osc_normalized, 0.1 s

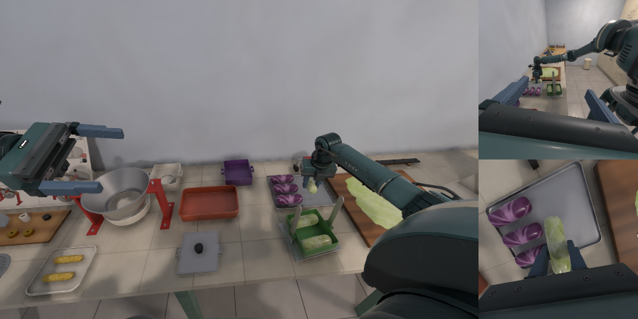R 474 -513 81, 11 -6 -99, -50 -87 -1, 35. L 451 60 418, -30 -94 -15, -92 33 -22, 110. Base. Head -25 38. Camera 107 -37 626, 71 -33 -62, -42 -91 0

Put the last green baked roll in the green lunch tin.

[-0.025, 0.052, 0.062, 0.018, -0.012, -0.118, 0.38, 0.000, 0.000, 0.000, 0.000, 0.000, 0.000, -1.00, 0.000, 0.000, 0.000, 0.000, 0.000]
